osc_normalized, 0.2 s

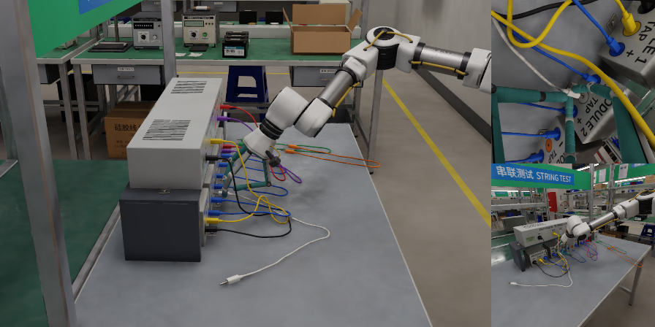R 848 -133 818, 56 3 -83, 83 4 56, 11, tips 0 -16 168, 10 -3 196, -8 -4 195. Base. Camera 736 1152 1460, 4 -92 -40, -100 -4 0

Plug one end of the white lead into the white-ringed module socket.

[0.063, -0.004, 0.012, 0.000, 0.000, 0.000, 0.77, 0.000, 0.000, 0.000, 0.000, 0.000, 0.000, 0.000, 0.000, 0.000, 0.000, 0.000, 0.000]
